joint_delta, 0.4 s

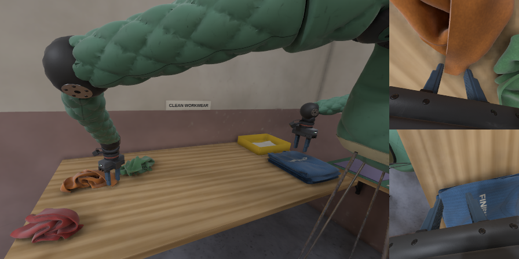R joints 62 67 -95 130 60 -74 -22, 504 -299 200, 0 0 -100, 100 0 0, 45. L joints 64 58 -102 66 91 -53 49, 760 657 26, 0 0 -100, 64 -77 0, 41. Torso joints 935. Base. Camera -72 625 531, 87 -40 -28, -40 -91 7

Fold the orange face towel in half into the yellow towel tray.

L498498501496501501499500 B500500500
